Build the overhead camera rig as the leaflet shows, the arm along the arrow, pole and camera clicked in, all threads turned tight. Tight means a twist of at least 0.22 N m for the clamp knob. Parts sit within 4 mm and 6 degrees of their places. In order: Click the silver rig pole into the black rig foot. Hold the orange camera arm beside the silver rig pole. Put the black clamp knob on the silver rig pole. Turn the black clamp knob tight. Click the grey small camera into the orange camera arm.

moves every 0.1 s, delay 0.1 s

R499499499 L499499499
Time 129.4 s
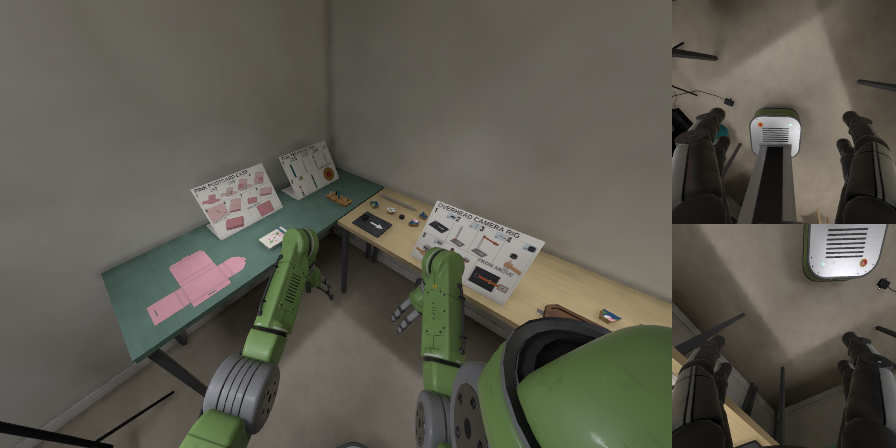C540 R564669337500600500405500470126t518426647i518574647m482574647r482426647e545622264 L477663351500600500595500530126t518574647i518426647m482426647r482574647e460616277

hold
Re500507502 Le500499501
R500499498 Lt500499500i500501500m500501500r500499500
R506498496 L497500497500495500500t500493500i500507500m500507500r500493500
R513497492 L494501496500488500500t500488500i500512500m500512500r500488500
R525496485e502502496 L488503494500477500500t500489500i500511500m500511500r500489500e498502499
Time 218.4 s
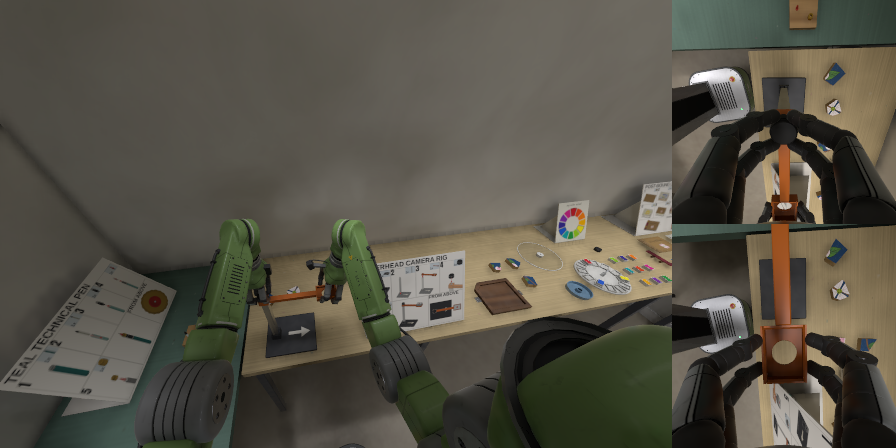C540 R492660355474597496486500599046t518469646i518531647m482532647r482470646e531627288 L442653347499600500500500600007t519510645i518488646m482489646r482512647e446601270

L500499498500561500500e500501502
L500499498500561500500e500500502
L500499498500560500500e500501502
Re500497500 L500498498500560500500e499503502
L500498498500561500500
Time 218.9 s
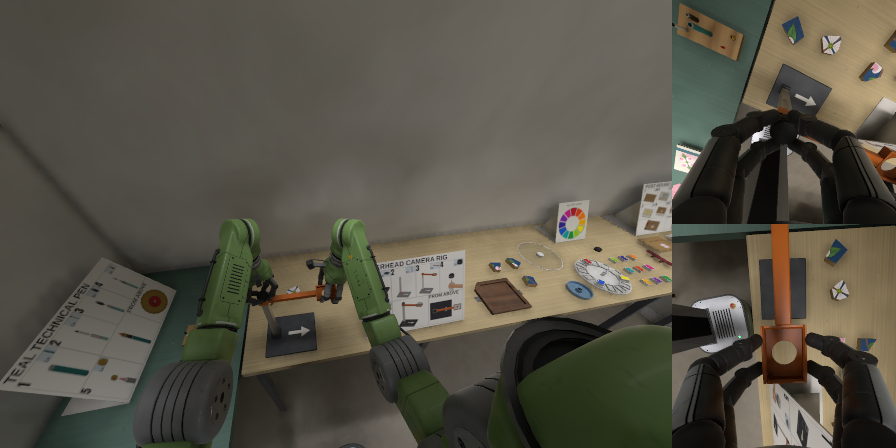C540 R492659355474597496486500599046t518469646i518531647m482532647r482470646e531626288 L442653347500600500594500533007t519510645i518488646m482489646r482512647e446601270

L500499499500547500500
Rt500509498m500486496 L500498498500523500500
L500498498
hold
hold
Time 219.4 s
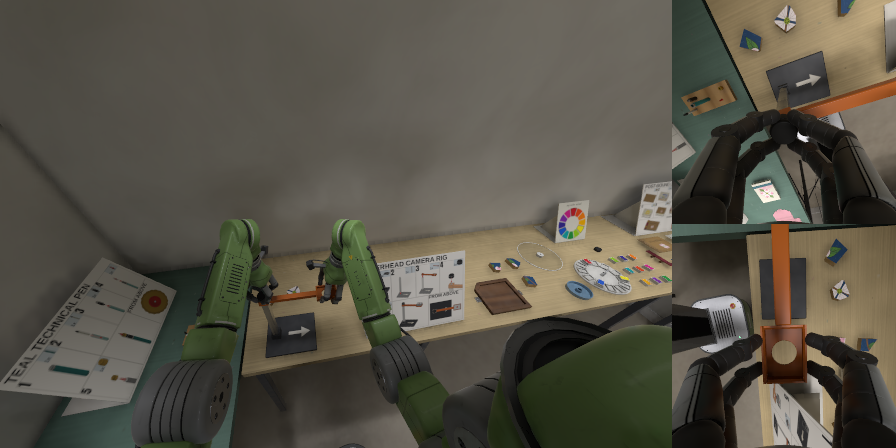C540 R492660355474597496486500599046t518469646i518531647m482532646r482469646e531626288 L442653347500600500598500480007t519510645i518488646m482489646r482512647e446600270

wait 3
L500497498
hold
hold
L500497498501499500500t500496498i500508497m500507497r500491496
L500497498501498500500t500501500i500501500m500501500r500499500
L500497498500497500500i500499500m500499500r500501500
L500498498500496500500t500501500i500498500m500499500r500502500
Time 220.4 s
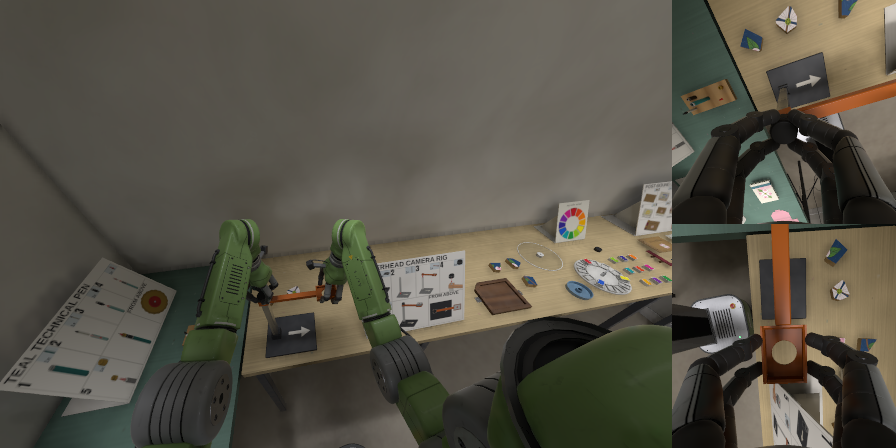C540 R492660355474597496486500599046t518469646i518531647m482532646r482469646e531626288 L442653347500600500598500482009t519512646i518487647m482488646r482513647e446600270

L500499498500492500500t500501499i500498499m500498499
L500499498500484500500t500502499i500498499m500498499r500502499
L500499499500467500500t499506500i500495500m500495500r500506500
L500500499500450500500t499507501i500495500r500505500
L500500499500441500500t499505501
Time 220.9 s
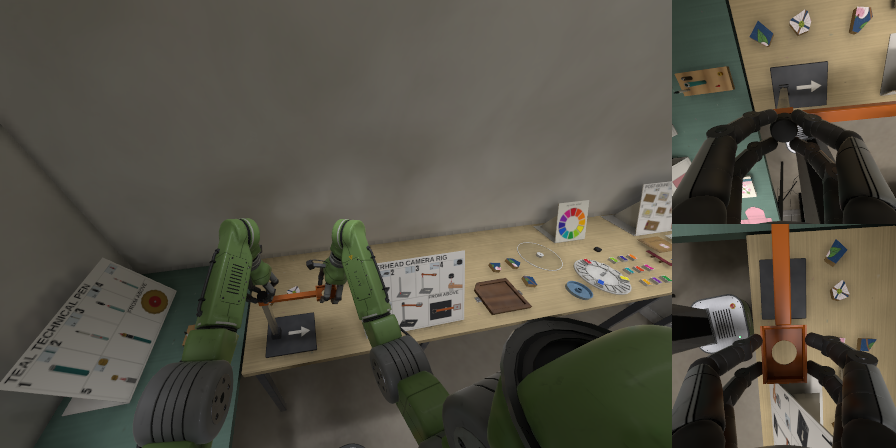C540 R492660355474597496486500599046t518469646i518531647m482531646r482469646e531626288 L442653347500600500598500520019t519517646i518483646m482483646r482517647e446602271

L500500498500440500500t500501501i500499500
L500499498500440500500
L500499498500440501500
L500499499500440501500
L501500499500440500500
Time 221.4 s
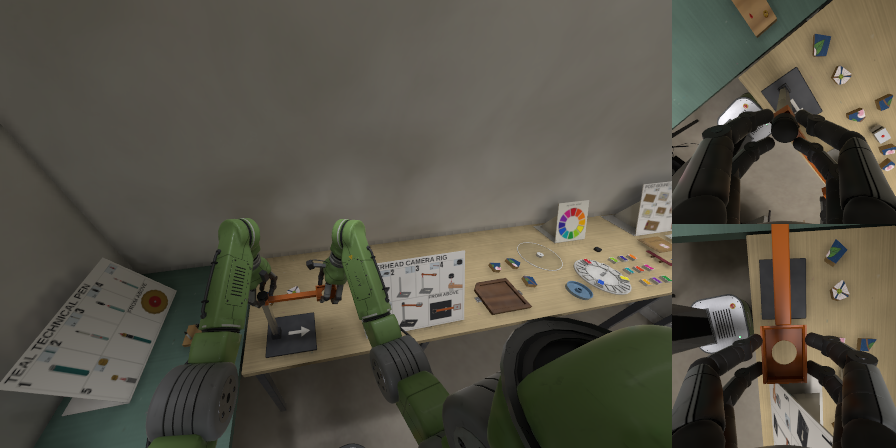C540 R492660355474597496486500599046t518469646i518531647m482531646r482469646e531626288 L442653347499600500524501597023t518520647i518481646m482481646r482519647e446609272

L501500499501440500500m500499501
L500499499501440500500
L500499498500440500500e499504504
L500499498500440500500e499498503
L500499499500440500500e499499503
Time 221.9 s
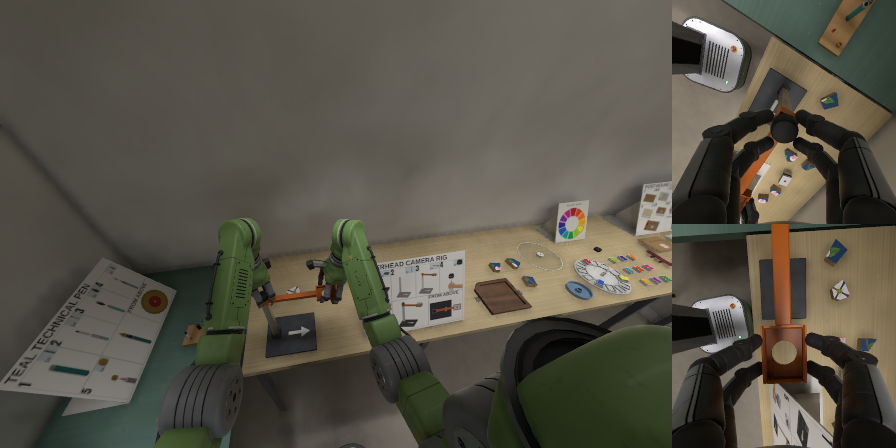C540 R492660355474597496486500599046t518469646i518531647m482531646r482469646e531626288 L442653347499600500423500564023t518520647i518481646m482480647r482519647e446613273

L500500499500439500500e499501503
L500499499500440500500e499500503
L500499499500440500500e499498502
L500499499501440500500e499498501
L500499498501439500500e499501501
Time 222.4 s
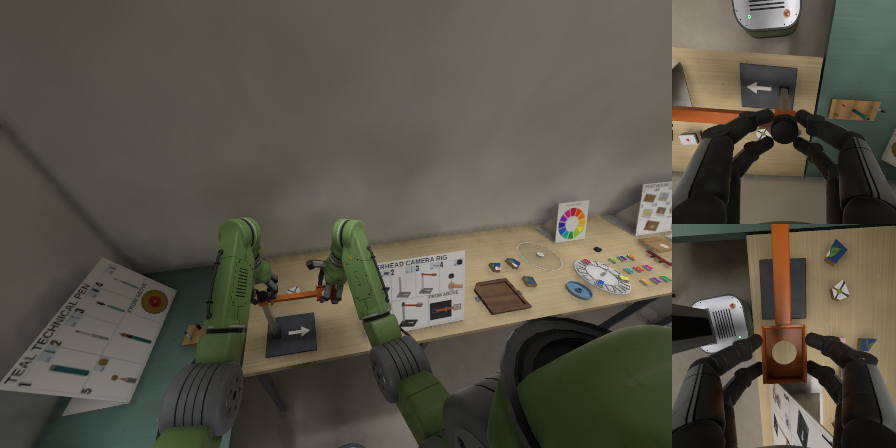C540 R492660355474597496486500599046t518469646i518531647m482531646r482469646e531626288 L442653347500600499409499459023t518520647i518481646m482480647r482519647e446612273

L500499498500439500500e499501501
L500499498500440500500e499500502
L500499499500440500500e499499501
L500500499501440500500e500500501
L500499499501439500500
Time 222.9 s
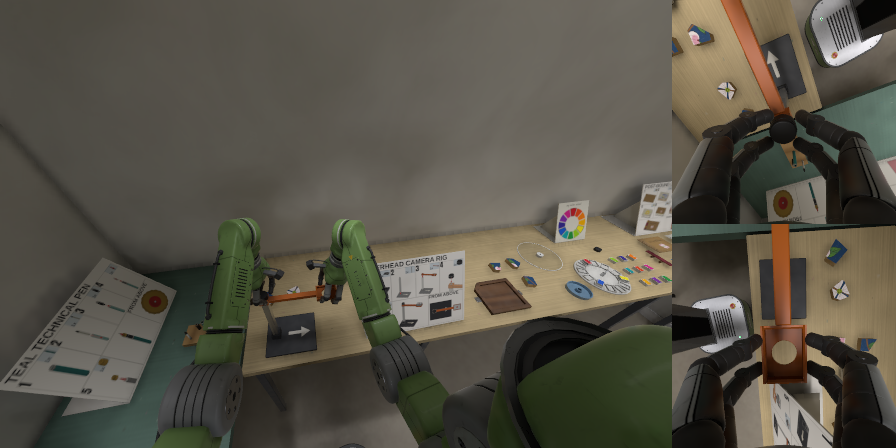C540 R492660355474597496486500599046t518469646i518531647m482531646r482469646e531626288 L442653347500600499498499400023t518520647i518481646m482480647r482519647e446613273

L500499498500444500500
L499499498500465500500
L500500499500487500500
L500500499
hold
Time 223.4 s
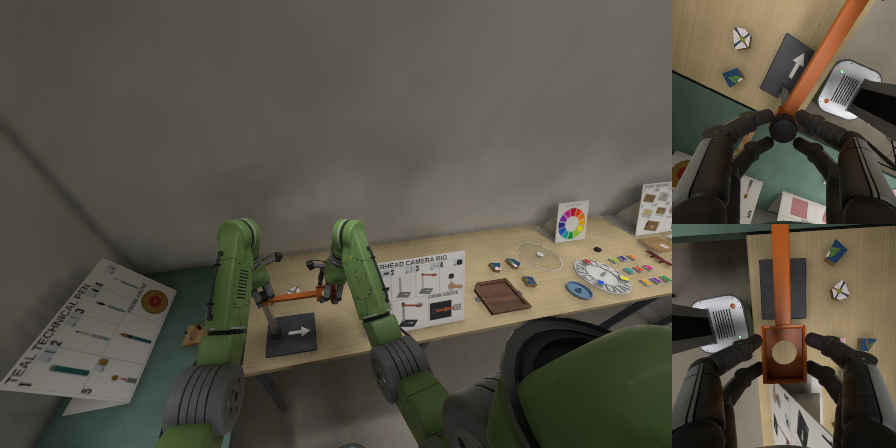C540 R492660355474597496486500599046t518469646i518531647m482531646r482469646e531626288 L442653347500600500560500420023t518520647i518481646m482480647r482519647e446615274

hold
hold
hold
L500500499
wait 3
L500499498500501500500t500495500i500504501m500506500r500495500
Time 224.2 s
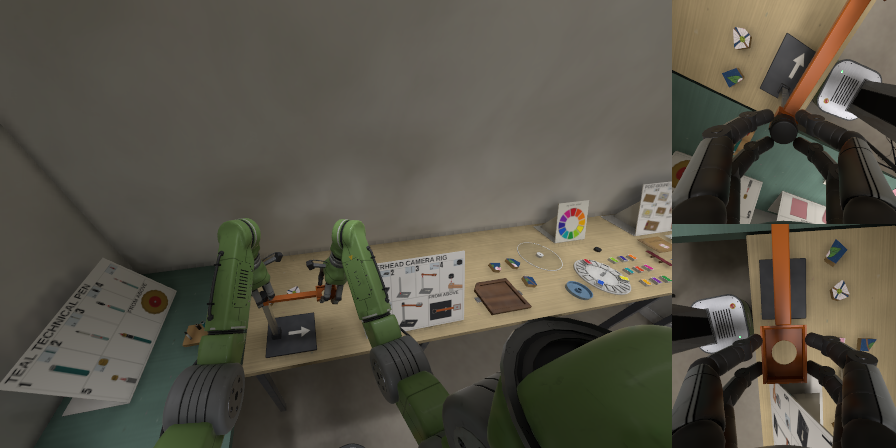C540 R492660355474597496486500599046t518469646i518531647m482531646r482469646e531626288 L442653347500600500560500420023t518520647i518481646m482480647r482519647e446615274

L500499498500502500500
L500499499500503500500t500494500i500505500m500506500r500495500
L500499499500504500500t500495500i500506500m500506500r500495500
L500499499501508500500t500495500i500506500m500506500r500495500
L500500498501516500500t500499499i500502499m500503499r500499499
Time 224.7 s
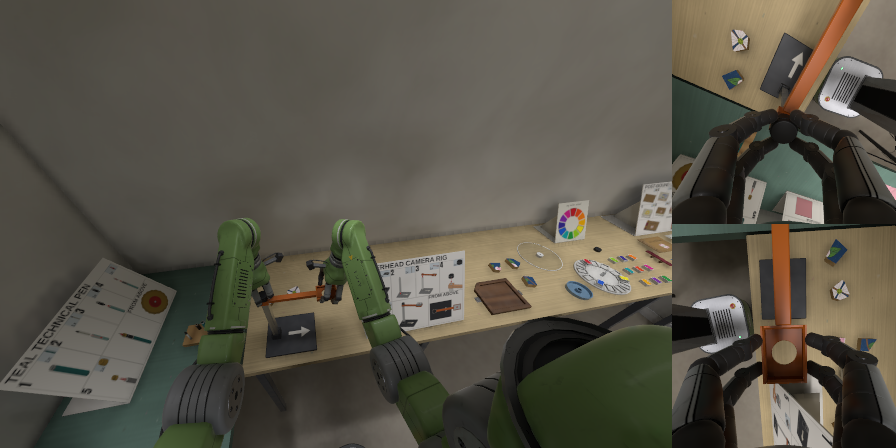C540 R492660355474597496486500599046t518469646i518531647m482531646r482469646e531626288 L442653347500600500553500415011t518513647i518486648m482487648r482514647e446615274

L500500498500534500500t500495497i500507496m500508496r500492496
L500500498499550500500t500491495i500514493m500513493r500486493
L500499499500558500500t500488495i500518492m500517492r500482492
L500498499500560500500r500484493
L501498498500560500500
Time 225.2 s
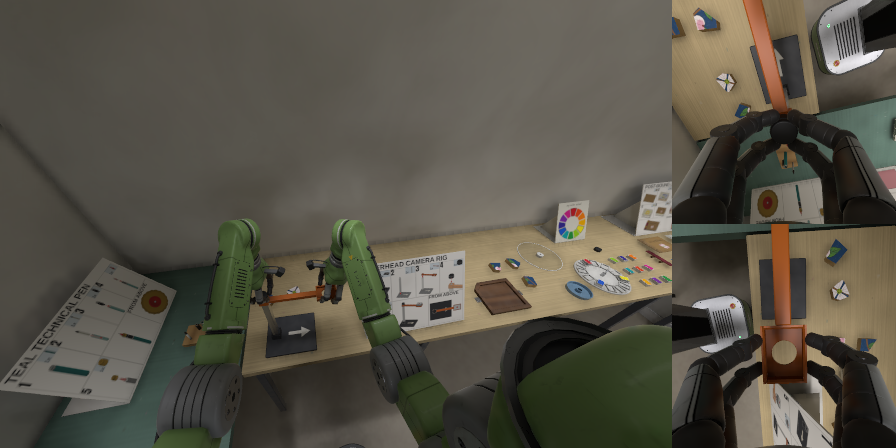C540 R492660355474597496486500599046t518469646i518531647m482532646r482469646e531626288 L442654347500600500468500405007t519510646i518487646m482490646r482512646e446611273

L501498498500560500500
L500498498500560500500t499491496r500484493
L500498498500560500500
L500498498500559500500
L500498498500560500500
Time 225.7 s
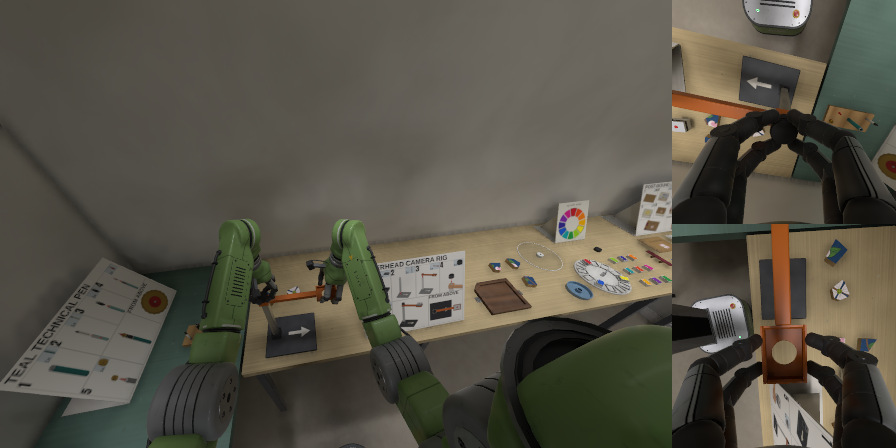C540 R492660355474597496486500599046t518469646i518531647m482532646r482469646e531626288 L442654347500600500401500487007t519510646i518487646m482490646r482512646e446606271

L500498498500561500500
L500498498500560500500
L500498498500560500500
L500498498500560500500
L500498498500560500500e500496501
